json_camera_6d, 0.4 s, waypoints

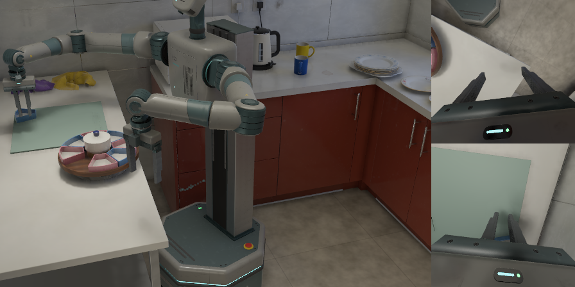R -849 -135 2346, 1 88 48, -97 12 -21, 28. L -235 100 1754, 0 88 48, 79 29 -54, 104. Base. Camera 1104, 0 -88 -48
{"right": {"position": [-0.849, -0.135, 2.346], "rotation": [0.243, 0.460, -0.854, -0.970, 0.122, -0.210], "gripper": 0.028}, "left": {"position": [-0.235, 0.100, 1.754], "rotation": [0.610, -0.380, 0.695, 0.792, 0.289, -0.537], "gripper": 0.104}, "base": [0.000, 0.000, 0.000]}

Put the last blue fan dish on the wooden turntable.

{"right": {"position": [-0.918, -0.167, 2.439], "rotation": [0.214, 0.469, -0.857, -0.977, 0.109, -0.184], "gripper": 0.028}, "left": {"position": [-0.235, 0.100, 1.754], "rotation": [0.610, -0.380, 0.695, 0.792, 0.290, -0.537], "gripper": 0.104}, "base": [0.000, 0.000, 0.000]}
